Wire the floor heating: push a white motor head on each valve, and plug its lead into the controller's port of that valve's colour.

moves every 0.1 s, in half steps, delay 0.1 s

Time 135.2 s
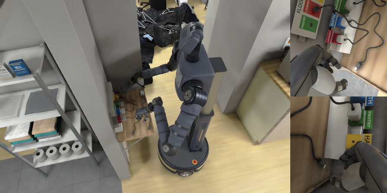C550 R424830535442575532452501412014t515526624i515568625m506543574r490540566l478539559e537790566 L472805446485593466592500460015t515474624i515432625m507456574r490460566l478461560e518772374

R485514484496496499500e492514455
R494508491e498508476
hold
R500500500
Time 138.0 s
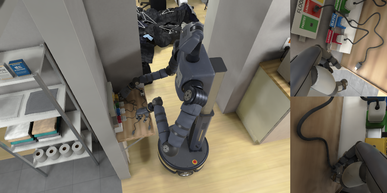C550 R422842533441575529456500410004t515533625i515561626m506543574r490540566l478539559e535792560 L472805446485593466592500460015t515474624i515432625m507456574r490460566l478461560e518772374

Rt502520492i504478491m500500497r500500497l501500497
R502500502m500500497r500500497
R504492501502498500500t502519493m500500497r500500497l501500498
R510478496502496500500m500500497r500500497l500500498
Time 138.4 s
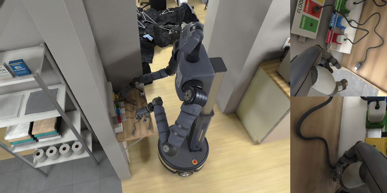C550 R422842533441575529456500410002t515534624i517560626m506544570r490540562l479539556e535792560 L472805446485593466592500460015t515474624i515432625m507456574r490460566l478461560e518772374

R518454489500494500500t502515495i502483494m500500497r500500497l500500498
R529436481500490500500t501509498i500489497m500500497l500500498e521498515
R538426473500484500500m500500497r500501497l500501498e522494521
R543420466500482500500t502511497i501487496m500500497l500501498e521492525
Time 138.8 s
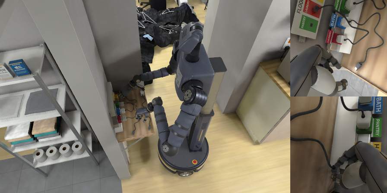C550 R427831530439575526462500408003t515534624i516560626m506544566r490540559l479539554e540791564 L472805446485593466592500460015t515474624i515432625m507456574r490460566l478461560e518772374

R546420459500482500500t502514495i502486495m500500497e516492524
R547424455498482498500t503517494i503484494m500501498r499501499l500501499e509494519
R546426449498480498500t502518493i503482493l500501499e504494513
R545426443500480500500t502520493i503480492m500501499r500501499
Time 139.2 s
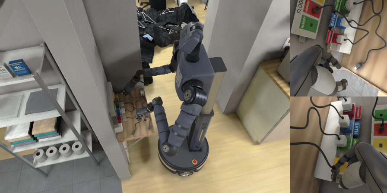C550 R437814520436575516475500403003t515534624i516560626m507544563r490541557l478541552e542790568 L472805446485593465592500460015t515474624i515432625m507456574r490460566l478461560e518772374

R542430438500482500500t502521493r500502499l500501499
R537434433498482500500i504480492
R532438427498482500500t502519494i503481493
R525444421500480500500t502517495i503483494e455508465
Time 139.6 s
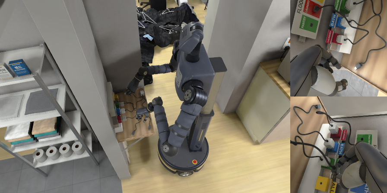C550 R446798505434575506489499401003t515534624i516560626m507545563r490543556l478542551e538790566 L472805446485593466592500460015t515474624i515432625m507456574r490460566l478461560e518771374

R515452414500480498500t501511496i501489496e445510453
R502462410498482498500t502510497i502490497e440506446
R486476409500482500500e435500442
R470488412500482500500e435494444
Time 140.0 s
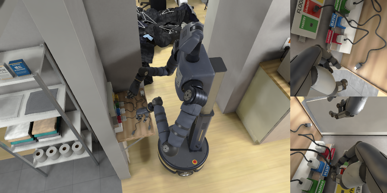C550 R448789486434575497504499400004t515533624i516560626m507545563r490543556l478542551e525791555 L472805446485593465592500460015t515474624i515432625m507456574r490460566l478461560e518772374

R456498422498482500500t501511497e437488452
R451508440498484500500t501513496i501487496e437478479
R450512460498486500500t502515495i502485495e443474498
R457512477498490500500t502517494i503482493e459480497
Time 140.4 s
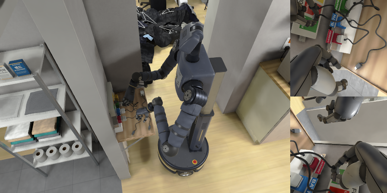C550 R439789470435575489516499401004t515534624i515560626m507545563r490543556l478542551e511787548 L472805446485593466592500460015t515474624i515432625m507456574r490460566l478461560e518772374

R472510489t502519494i503481493
R487506494t501514496i502485495
R496502499t501510497i501490497
hold
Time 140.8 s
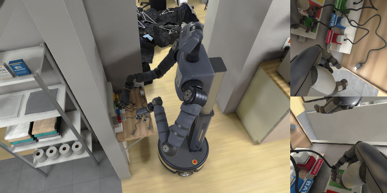C550 R433791467435575486520499402004t515534624i515560626m507545562r490543556l478542551e508786547 L472805446485593466592500460015t515474624i515432625m507456574r490460566l478461560e518772374

hold
hold
R496500501
R492498501498500498500
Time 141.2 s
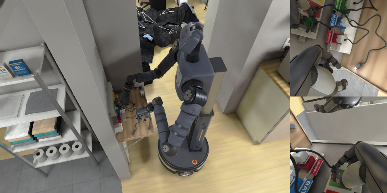C550 R433791467435575486520499402004t515533624i515560626m507545562r490543556l478542551e508786547 L472805446485593466592500460015t515474624i515432625m507456574r490460566l478461560e518772374

hold
R494498501498502498500
R494498501
R494498499
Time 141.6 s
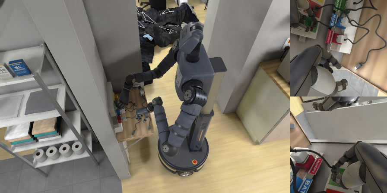C550 R432791467436575485519497402004t515533624i515560626m507545562r490543556l478542551e507785547 L472805446485593466592500460015t515474624i515432625m507456574r490460566l478461560e518772374

R494500499
R492500499
R489500498502498500500
R489500498504496501500
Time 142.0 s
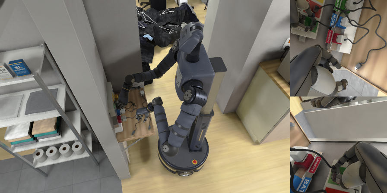C550 R430790467436575485519497402004t515533624i515560626m507545562r490543556l478542551e505784546 L472805446485593466592500460015t515474624i515432625m507456574r490460566l478461560e518772374

Rt501511497i502489497
Rt501513496i502487496
Rt501515495i503485495
R496500501t501517494i503482493
